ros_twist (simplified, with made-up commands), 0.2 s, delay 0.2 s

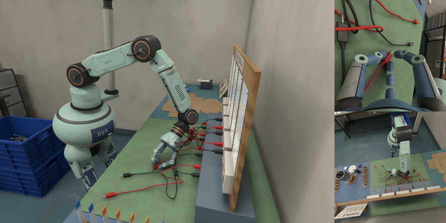R 448 -31 23, -17 -75 -64, -91 -13 39, 22, tips 0 -19 147, 16 9 147, -16 10 146. Base. Camera 860 -543 556, -52 75 -40, 82 57 -1

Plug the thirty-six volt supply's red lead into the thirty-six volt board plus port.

twist: {linear: {x: 0.001, y: 0.000, z: -0.008}, angular: {x: 0.00, y: 0.00, z: 0.00}}
gripper: {position: 0.010}
thumb: {thumb_x: 0.000, thumb_y: 0.005, thumb_z: -0.006}
index: {index_x: -0.017, index_y: -0.012, index_z: -0.007}
middle: {middle_x: 0.002, middle_y: -0.007, middle_z: -0.006}
cmd_vel: {linear: {x: 0.000, y: 0.000}, angular: {z: 0.00}}
